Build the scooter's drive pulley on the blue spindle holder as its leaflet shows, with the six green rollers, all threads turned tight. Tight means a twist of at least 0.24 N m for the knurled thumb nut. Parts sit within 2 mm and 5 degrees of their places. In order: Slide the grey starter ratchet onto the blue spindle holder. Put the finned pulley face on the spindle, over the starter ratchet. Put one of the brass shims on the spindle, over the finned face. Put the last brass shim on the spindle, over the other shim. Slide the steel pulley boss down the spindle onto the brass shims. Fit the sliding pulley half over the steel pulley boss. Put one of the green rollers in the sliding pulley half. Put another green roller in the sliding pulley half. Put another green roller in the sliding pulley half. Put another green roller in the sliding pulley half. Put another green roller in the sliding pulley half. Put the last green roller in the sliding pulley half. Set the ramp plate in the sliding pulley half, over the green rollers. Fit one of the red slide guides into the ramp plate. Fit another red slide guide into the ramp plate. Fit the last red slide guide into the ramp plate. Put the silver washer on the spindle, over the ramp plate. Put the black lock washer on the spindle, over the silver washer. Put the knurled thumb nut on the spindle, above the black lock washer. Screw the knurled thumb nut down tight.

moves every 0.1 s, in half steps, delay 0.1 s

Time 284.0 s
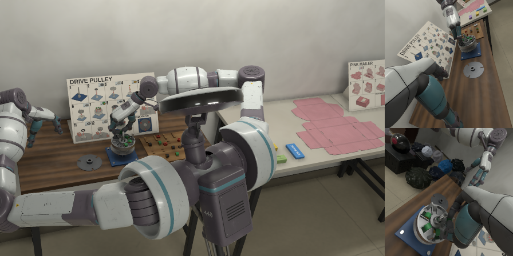C537 R467812632492599507413497450001t524542633i527571636m509556578e603738650 L393804601500600500439500421119t522514652i530371654m505370655e395784479

hold
hold
hold
hold
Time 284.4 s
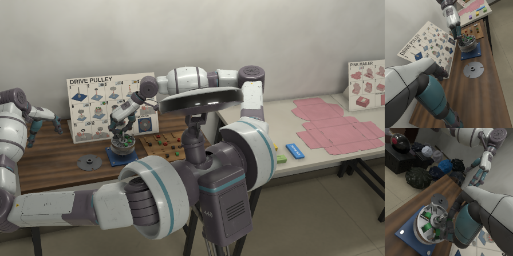C537 R467812632492599507413497450001t524542634i527570635m509556578e603738650 L393804601500600500439500421119t522514652i530371654m505370655e395784479

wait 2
R502506502500504502500
R504512503497506504500
R506518503497508506500
R504518503497506506500
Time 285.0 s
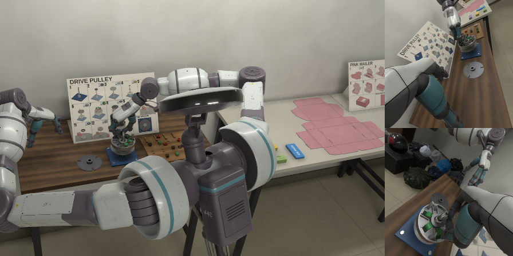C537 R467814633491599507412495453001t524542634i527570635m509556578e604738650 L393804601500600500439500421119t522514652i530371654m505370655e395784479

R502518500
R500514500e500502500
R500510500e500496500
hold
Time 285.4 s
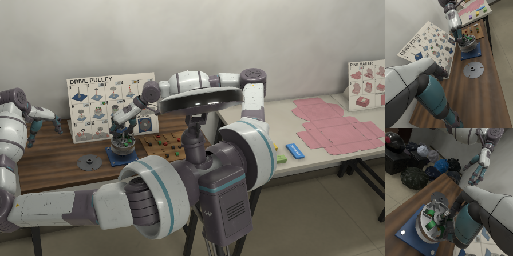C537 R467817633489599506411493455001t524542634i527570635m509556578e605740650 L393804602500600500439500421119t522514652i530371654m505370655e395784479

hold
hold
hold
hold
hold
hold
hold
hold
hold
hold
hold
hold
hold
Ri501495497
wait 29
Rt501507497i501495498
hold
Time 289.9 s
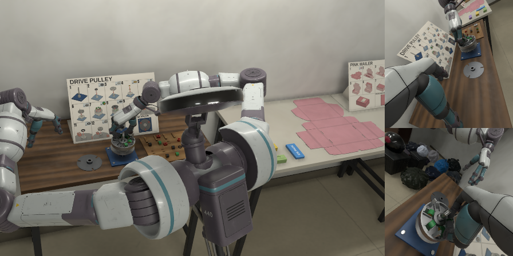C537 R467817633489599506411493455001t524542634i527570635m509556578e605740650 L393804601500600500439500421119t522514652i530371654m505370655e395784479

hold
hold
hold
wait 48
R500500498501502496500
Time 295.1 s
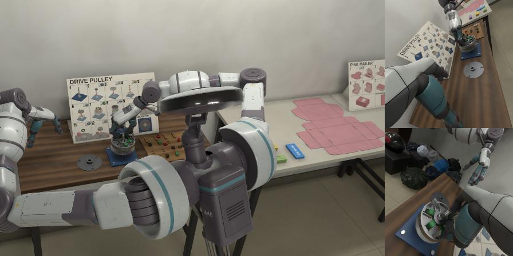C537 R467817633489599506411493455001t524542634i527571636m509556578e605740650 L393804601500600500439500421119t522514652i530371654m505370655e395784479

R498500498501504496500
R498500498
R500504500
R500506500
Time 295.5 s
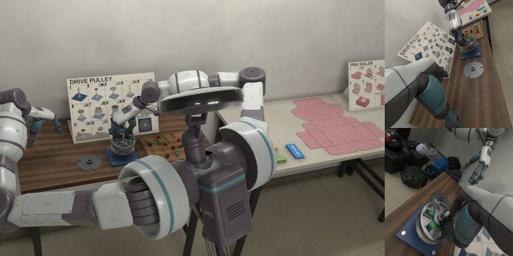C537 R467818633491599506410494456001t524542634i527571636m509556578e604739650 L393804601500600500439500421119t522514652i530371654m505370655e395784479

R500506500
R500504500
hold
hold
hold
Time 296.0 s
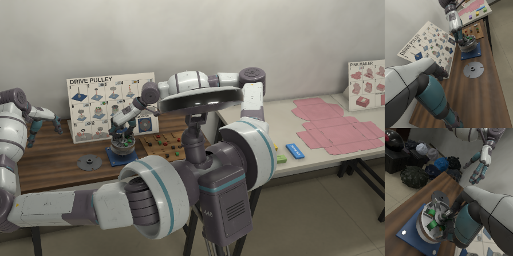C537 R467819633491599506410494456001t524542634i527571636m509556578e604739650 L393804601500600500439500421119t522514652i530371654m505370655e395784479

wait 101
R500500500500504500500
R502500500500510500500
R504500503502518500500
R506500503502524500500
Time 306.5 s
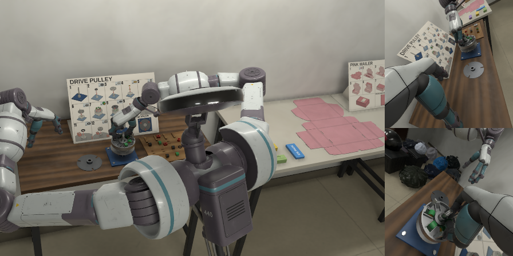C537 R467819633491599507409494459001t524542634i527571636m509556578e605739650 L393804602500600500439500421119t522514652i530371654m505370655e395784479

R508500503500532500500
R509500504500540500500e509482498
R511500504500550500500
R512500502500554500500
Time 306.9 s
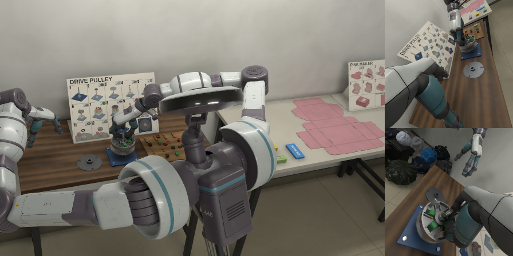C537 R469819634493599509402495483001t524542634i527571636m509556578e607735649 L393804601500600500439500421119t522514652i530371654m505370655e395784479

R512500502500556500500
R510500502502554500500
R510500500502550500500
R508500499502544500500e489512502
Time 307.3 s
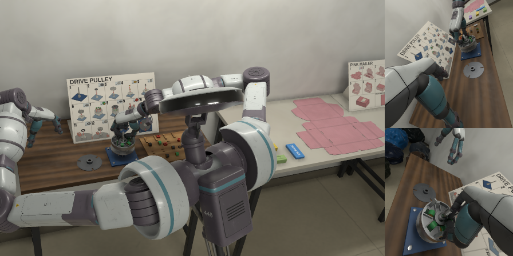C537 R471819634497599510401495516001t524542634i527571636m509556578e608738649 L393804601500600500439500421119t522514652i530371654m505370655e395784479

R508500499502538500500e486508501
R507500497502532500500e483504503
R507500497502526500500
R505502497502520498500
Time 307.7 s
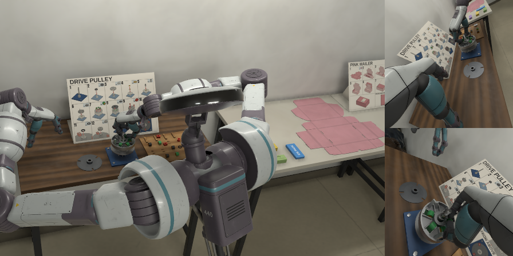C537 R473818634499599511410494543001t524542634i527571636m509556578e606740650 L393804602500600500439500420119t522514652i530371654m505370655e395784479

R502498500500516498500
R502502498500510498500
hold
hold
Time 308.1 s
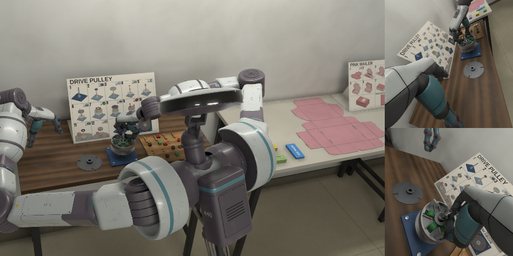C537 R474819634501599511415495553001t524542634i527571636m509556578e604741650 L393804601500600500439500421119t522514652i530371654m505370655e395785479

hold
hold
R500500500500502500500
hold
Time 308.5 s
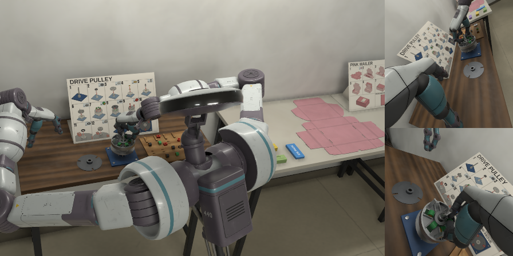C537 R474819633501599512415495553001t524542634i527571636m509556578e604741650 L393804601500600500439500421119t522514652i530371654m505370655e395785479

hold
hold
hold
hold
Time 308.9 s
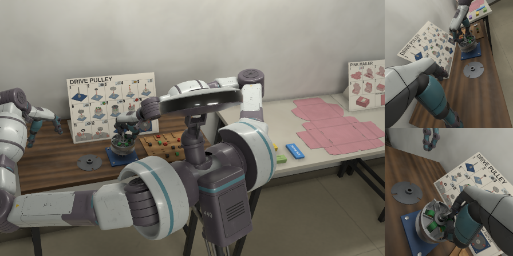C537 R474819634501599511416495554001t524542634i527571636m509556578e603741650 L393804601500600500439500421119t522514652i530371654m505370655e395785479

hold
hold
hold
hold
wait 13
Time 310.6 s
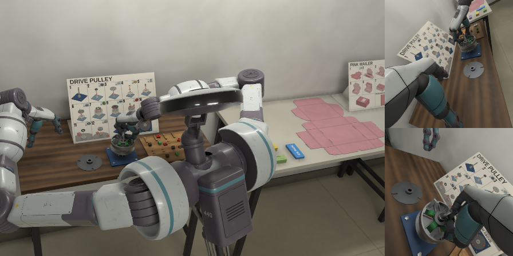C537 R474819634501599512416495554001t524542634i527571636m509556578e603741650 L393804601500600500439500421119t522514652i530371654m505370655e395785479

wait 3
Rt502505497
Rt501503499i501497499
Rt499500500i500501500
Rt500499500
hold
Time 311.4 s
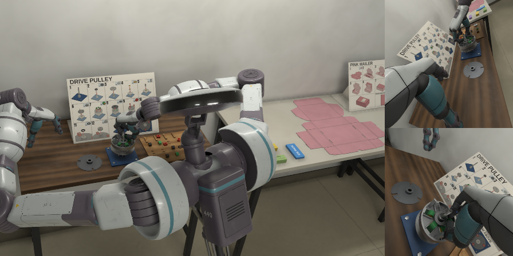C537 R474819634501599512416495554001t524542634i528571636m509556578e603741650 L393804601500600500439500421119t522514652i530371654m505370655e395785479

Rt500498500i499503500m500499502
Rt500495500i499506500m500499507
Ri499506500
Rm500500507
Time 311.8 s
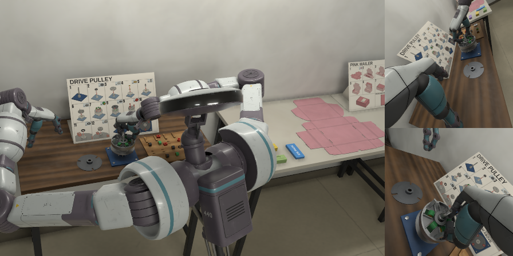C537 R474819633501599511416495554004t524540634i527574636m509555581e603741650 L393804601500600500439500421119t522514652i530371654m505370655e395785479

Rt500498500m500500507
Ri500501499m500500506
R500496500m500499505
R500490500
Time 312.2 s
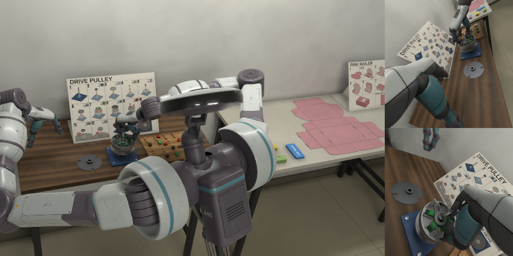C537 R474819634501599511416495554009t524537633i526578635m509555591e603741650 L393804601500600500439500421119t522514652i530371654m505370655e395785479

R500480500
R500470500t500501500
R504466501500498500500
R508468499500494500500
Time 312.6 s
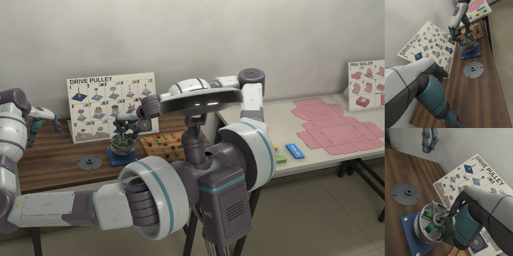C537 R474815634501599512416495554009t524537633i526579635m509554592e604740650 L393804602500600500439500421119t522514652i530371654m505370655e395785479

R530480503498486500500e546484492
R556494506496476501500e584488485
R589510512494466501500
R616524513494456501500
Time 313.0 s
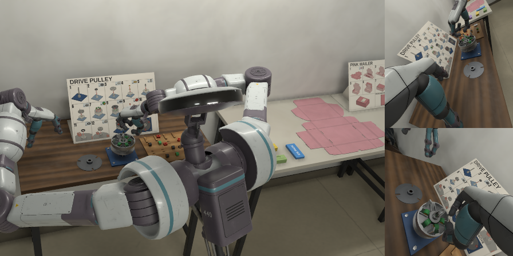C537 R479811634500599511411495546008t524538633i526579635m509554592e613737649 L393804602500600500439500420119t522514652i530371654m505370655e395784479

R625524517492452501500
R619526516492452499500e638506444
R611526515492454499500e616504444
R607526514492454499500e600506445
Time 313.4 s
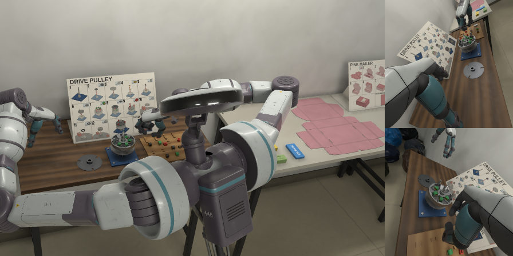C537 R502815636497600507401496516008t524538633i526579635m509554592e642739639 L393804602500600500439500421119t522514652i530371654m505370655e395785479

R605528513492456499500
R597530514492460497500
R587534512494464497500
R565542510494470497500
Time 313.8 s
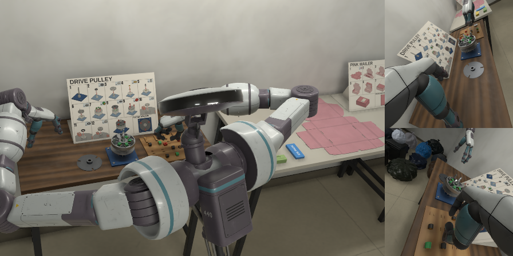C537 R523820638496600503401497487008t524538633i526579635m509554592e660741628 L393804601500600500439500420119t522514652i530371654m505370655e395785479

R546550506496476497500
R524552504497484495500
R510544502498490498500
R502526500498496498500
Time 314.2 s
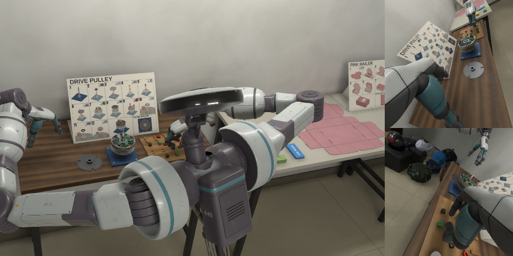C537 R533829639497600500405497470008t524538633i526579635m509554592e663744625 L393804601500600500439500421119t522514652i530371654m505370655e395785479

hold
R500502500
R500500500
hold
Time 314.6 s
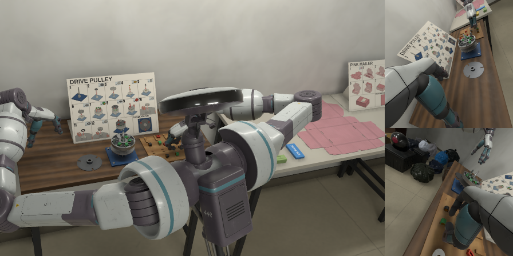C537 R534833639498600499405498468008t524538633i526579635m509554592e662744625 L393804601500600500439500421119t522514652i530371654m505370655e395785479

hold
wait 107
R501506494
R501510486
R501518484
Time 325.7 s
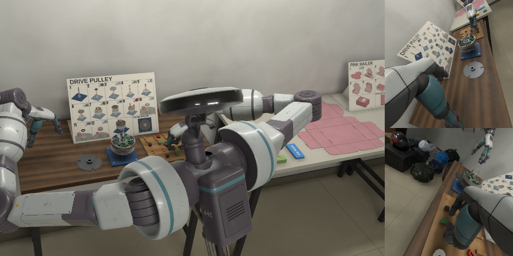C537 R534834638498600499405498468008t524538633i526579635m509554592e662744626 L393804601500600500439500421119t522514652i530371654m505370655e395785479

R502520488
R501520494
R500514498
R500508500
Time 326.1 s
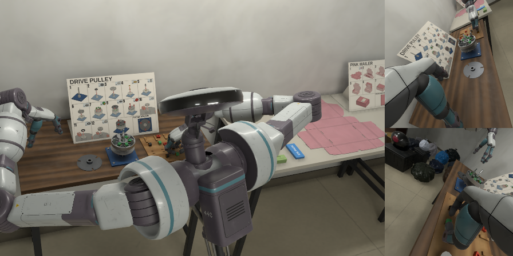C537 R534837636498600499405498468008t524538633i526579635m509554592e662745626 L393804601500600500439500421119t522514652i530371654m505370655e395785479

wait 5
Ri500499501
hold
hold
hold
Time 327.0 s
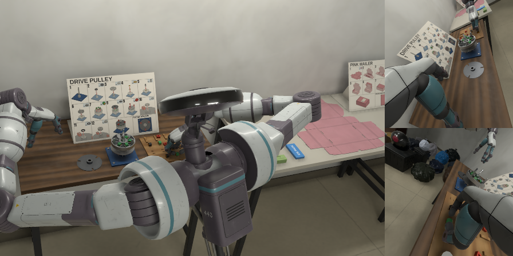C537 R534838636498600499405498468007t524538633i526578636m509554592e662745626 L393804601500600500439500421119t522514652i530371654m505370655e395785479

hold
hold
Ri500501499
hold
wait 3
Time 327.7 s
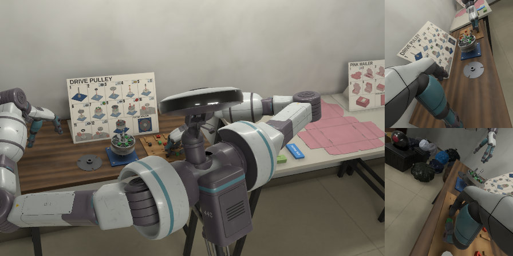C537 R534838636498600499405498468008t524538633i526578635m509554592e662745626 L393804601500600500439500421119t522514652i530371654m505370655e395785479

hold
Ri500500501
hold
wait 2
Rt500503500i500496500
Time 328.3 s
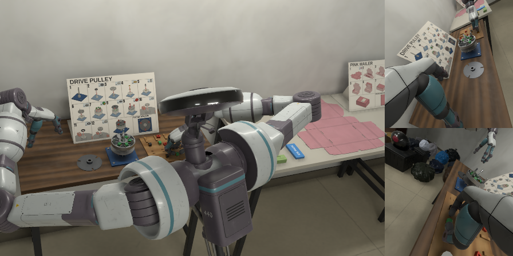C537 R534838636498600499405498468008t524538633i526578636m509554592e662745626 L393804601500600500439500421119t522514652i530371654m505370655e395785479

Rt500505500i501494500
hold
Rt500504500i501494500
Ri501494500
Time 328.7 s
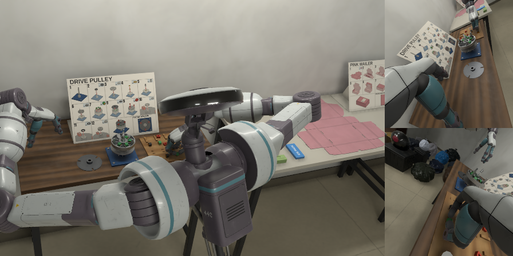C537 R534838636498600499405498468001t524542633i527573636m509554592e662745626 L393804601500600500439500421119t522514652i530371654m505370655e395785479

Rt500498500i500499500
Rt500500499i500498498
R500502500t500503498i500497497m500500497
R500496500m500499496
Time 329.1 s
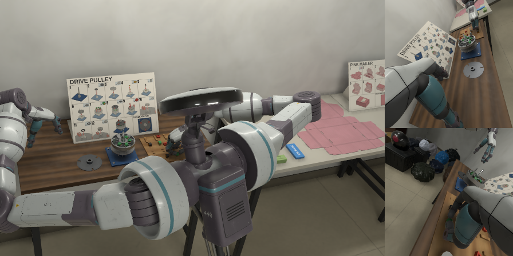C537 R534838636498600499405498468000t524542633i527571635m509554592e662745626 L393804601500600500439500421119t522514652i530371654m505370655e395785479

R500488500t501506498i501495498
R496474499m500500496e504488499
R486462497502498502500t501504498i501496498m500500496
R468454498502496502500t500502499i500497499m500500496
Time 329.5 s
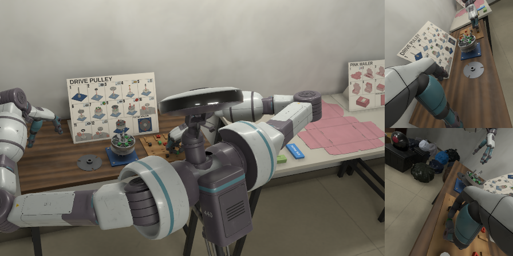C537 R533834636498600499405498468000t524542633i527571636m509554587e662745625 L393804602500600500439500421119t522514652i530371654m505370655e395785479

R448456496502494500500m500500497
R426454494504494501500m500501498
R408450493504492501500
R396444491504492503500e411474551
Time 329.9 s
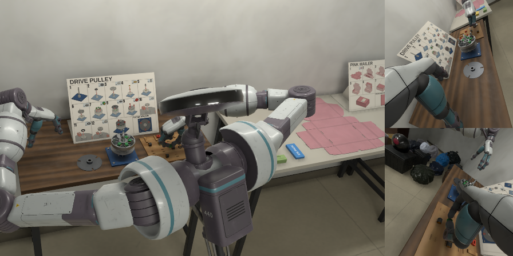C537 R522825635497600501407498465000t524542633i527571636m509554584e656742630 L393804602500600500439500421119t522514652i530371654m505370655e395784479

R390442490504492503500
R388442489506490503500
R390442492506490503500
R390442490504490503500e396470536
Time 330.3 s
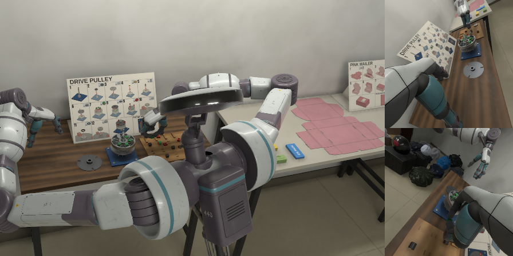C537 R497812634495600504410498457000t524542633i527571636m509554583e632736643 L393804601500600500439500421119t522514652i530371654m505370655e395784479

R394444491503492505500e399468528
R400452492503492505500e409470522
R412464494504494503500t501503499m500500501 Le500498500
R428486493504494503500
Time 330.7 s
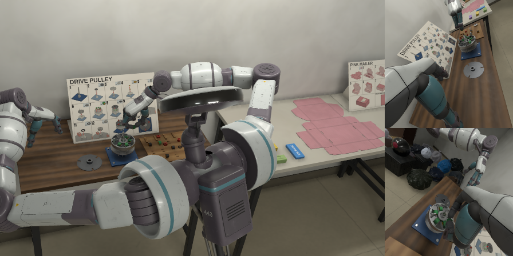C537 R479803633493600506412497453000t524542633i527571636m509554583e617731647 L393804602500600500439500420119t522514652i530371654m505370655e395784479

R442506493504496503500i501497498m500501500
R458520498503496505500t501504498i501496497m500501498e460502505
R476542498502496502500t500503499i500497498e471510505 Le500500500
R490548500m500500499
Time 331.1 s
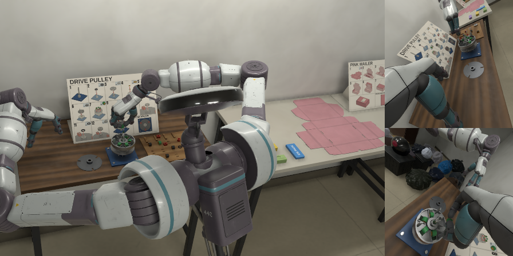C537 R468805632492599507413497450001t524542633i527571636m509555583e604731650 L393804602500600500439500421119t522514652i530371654m505370655e395784479

R498548500
R498522502m500499501
R502512500
Rm500500501
